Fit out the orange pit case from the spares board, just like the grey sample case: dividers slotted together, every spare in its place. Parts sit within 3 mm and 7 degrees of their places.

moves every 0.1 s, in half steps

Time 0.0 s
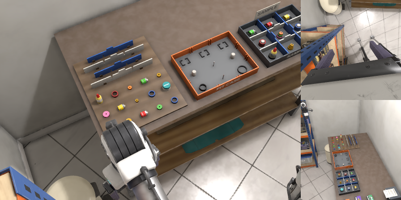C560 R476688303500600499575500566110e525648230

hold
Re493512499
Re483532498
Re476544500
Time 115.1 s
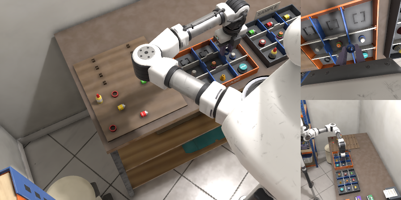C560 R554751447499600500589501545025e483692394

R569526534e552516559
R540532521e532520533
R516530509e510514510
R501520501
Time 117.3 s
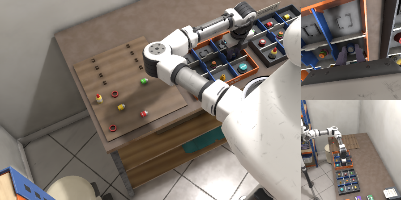C560 R564763452500600500589500545027e491699401

hold
hold
R500492500
R500480500
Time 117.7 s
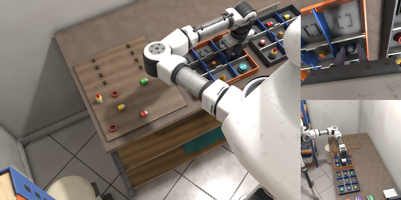C560 R564763452500600500589500545035e491699401

R494462497
R488446492e486466492
R470446480500500500505
R442464463
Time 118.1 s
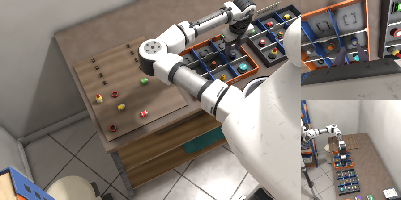C560 R559752449500600500589500545036e488693399

R420482448
R410494441e437494406
R407500438e439490398
R406500437
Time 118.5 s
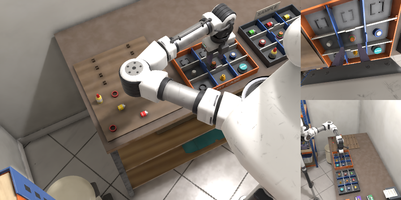C560 R543751438500600500589500545040e475691380

R404500436
R406498437
R406502437e473492382
R406502437e480488378
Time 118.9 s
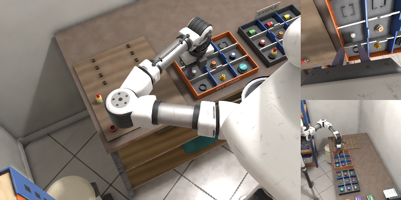C560 R523751424500600500589500545040e467691355

R404500439e488490377
R406500437e497492380
R404500439e504488384
R404500439e511488391
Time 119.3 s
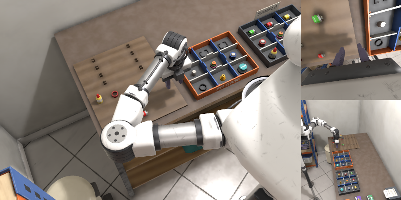C560 R500751409500600500589500545040e466689329

R404500439e519490400
R406500437e523492404
R406500437e526494413
R404500439e528496420
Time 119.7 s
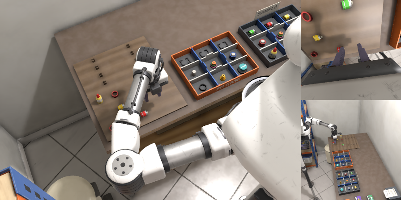C560 R480751395500600499589500545040e471688309

R404500439501500501500e530490430
R406502437
R406502437
R406502440499500501500
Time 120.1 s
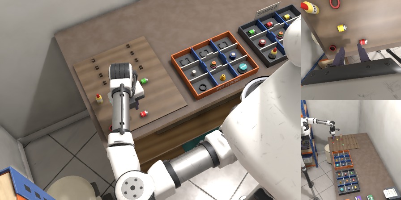C560 R460751382500600500589500545040e477687295

R413514444e519500468
R425530452e512504481
R446540464
R471540481
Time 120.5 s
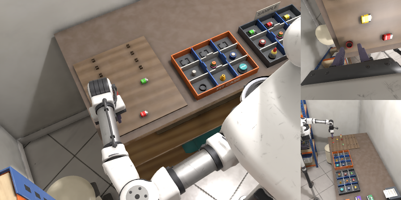C560 R447758373500600499589500545040e480689290

R490526493
R499512499
hold
hold
R501510501
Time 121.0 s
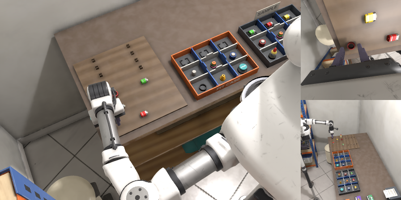C560 R446760372500600499589500545040e480690290

R501518501
R501524501
R500522500
R500514500
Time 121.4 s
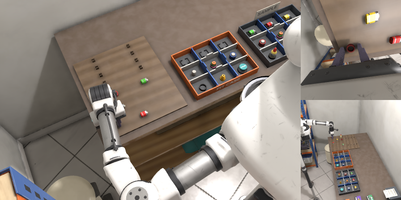C560 R446764372500600499589500545040e480693291

hold
hold
R500500500500500500460
hold
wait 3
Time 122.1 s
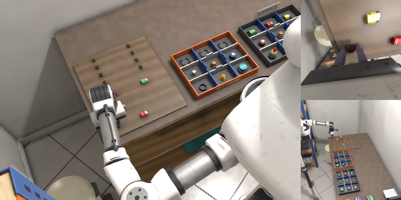C560 R446765372500600499589500545026e480693291

hold
hold
hold
R501486499
R504470501
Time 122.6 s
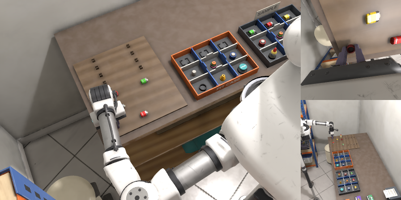C560 R446764372500600499589500545025e480693291

R515450511
R529440524e492464509
R552448540
R571464552
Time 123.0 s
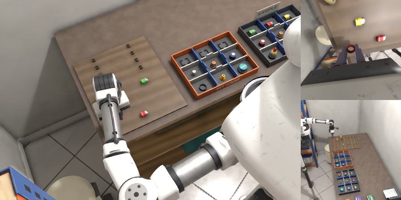C560 R452753377499600499589501545025e479687292

R584482562
R589492566e474498549
R592500569e471502558
R592502569e470502568
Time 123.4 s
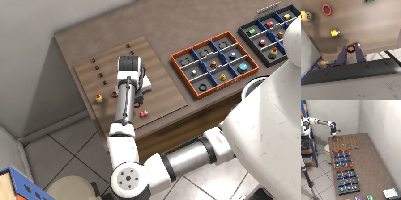C560 R471751391499600499589501545025e474687302

R592502569e470504576
R592500569
R592498569
R593500570
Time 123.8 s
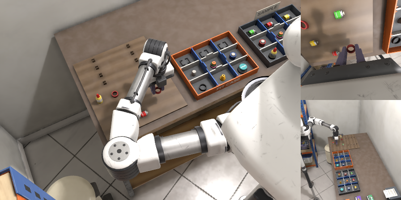C560 R490751406499600499589501545025e468688320

R593500570e484504608
R592500569e492502612
R590502567e500508615
R587506565e506510609
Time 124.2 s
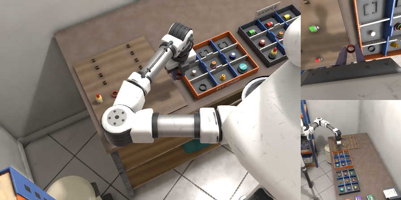C560 R509751421499600499589501545025e465689343

R579514559
R567524551
R539532531
R515532511
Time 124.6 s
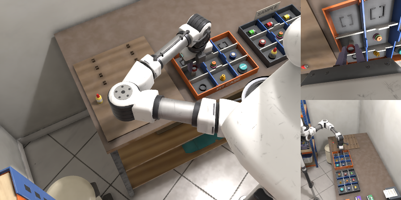C560 R523756432499600499589501545025e468693361

R501520501
hold
hold
hold
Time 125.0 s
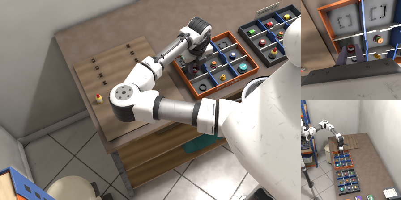C560 R523758432499600500589501545025e468695361

R500504500
R499510501
R499514501
R500516500
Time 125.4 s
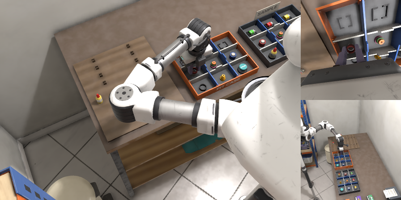C560 R523760432499600500589501545025e468696361

R500520500
R500526500e501504501
R500524500e503506503
R500520500e500508497
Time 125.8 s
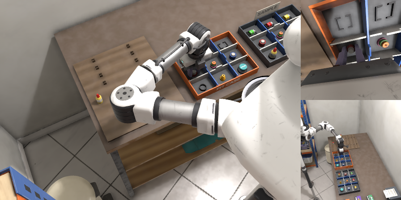C560 R523765432499600500589501545025e469697361

hold
R500504500
hold
hold
R500502500500500500510
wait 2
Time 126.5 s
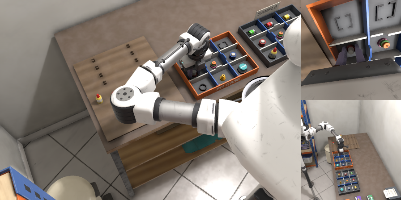C560 R523766432499600500589501545025e469698361

hold
hold
hold
R500492500
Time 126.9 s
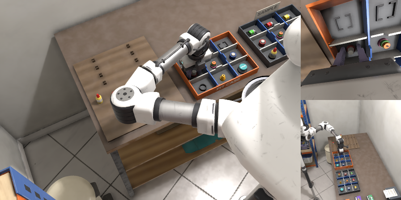C560 R523766432499600500589501545035e469698361

R500482500
R500464500
R500446500
R486442495499500499505
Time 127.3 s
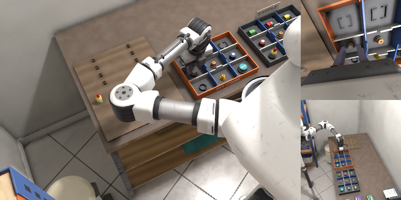C560 R523757432499600500589501545035e468695361

R460452487e489468465
R434468483500500500500
R416482479
R404492474
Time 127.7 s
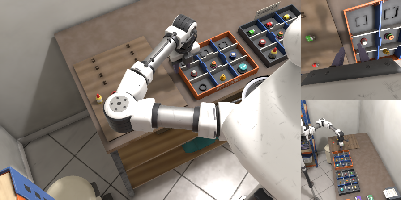C560 R511751428499600500589501545040e466690351

R401498471e494492427
R398500471e497488432
R398500471
R397500473
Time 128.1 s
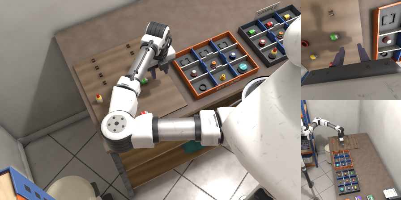C560 R487751421500600500589500545040e465689336

R397500473
R398500471e504492457
R398500471e504488463
R398502471
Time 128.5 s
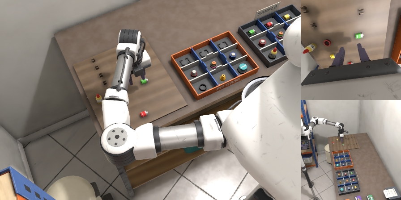C560 R468751416500600499589500545040e466688326

R400508473
R411518475
R426532480
R447538486e501514499
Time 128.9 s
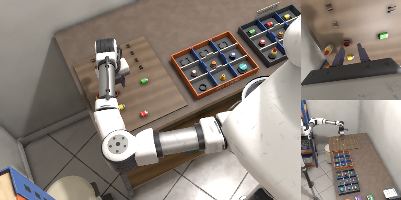C560 R448756410500600499589500545040e467690323

R471536493e501512499
R491524497e500508503
hold
R500502500
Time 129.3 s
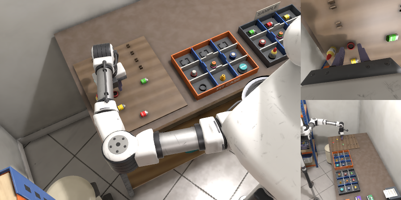C560 R446760409500600499589500545040e467692323

hold
hold
R500510500
R501520499
R501524499
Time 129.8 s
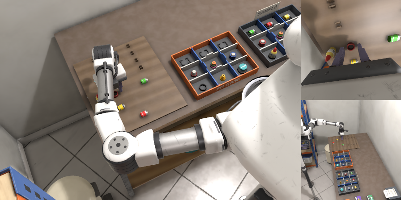C560 R446761409500600499589500545040e467693323

R500522500
R500514500
hold
hold
R500500500500500500460
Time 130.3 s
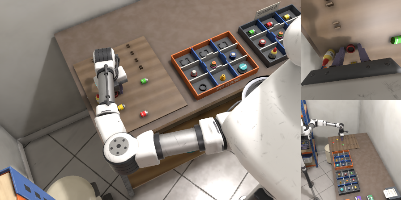C560 R446765409500600499589500545040e467695323

hold
hold
hold
hold
hold
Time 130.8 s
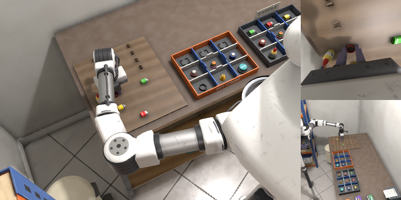C560 R446765409500600499589500545025e467695323

hold
hold
R501486501
R504470501
R516452504e497472500
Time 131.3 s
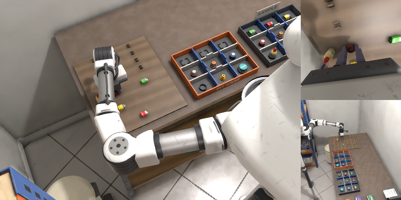C560 R446762409500600499589501545025e467694323

R533442509e497468500
R559448516e497472503
R580462522e497482506
R596480526e496494519
